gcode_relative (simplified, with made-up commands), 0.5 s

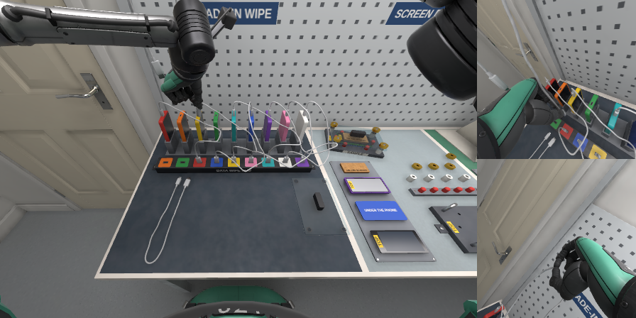R 558 179 498, 43 38 -82, 62 54 57, 0, tips 18 38 107, 20 52 108, 7 44 65, -10 42 57, -22 41 52. L 543 114 242, 24 -15 -96, -57 -82 -2, 0, tips 15 -40 126, 16 -54 126, 7 -45 63, -10 -43 56, -22 -41 51. Base. Head 0 43. Camera 118 2 490, 67 0 -74, 0 -100 0

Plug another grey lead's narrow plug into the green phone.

T1 G91 G1 X0.9 Y-30.2 Z-50.4 A0.3 B0.1 C0.0 S0.0
T2 G91 G1 X30.9 Y-14.8 Z-5.7 A0.3 B-1.0 C15.5 S0.0
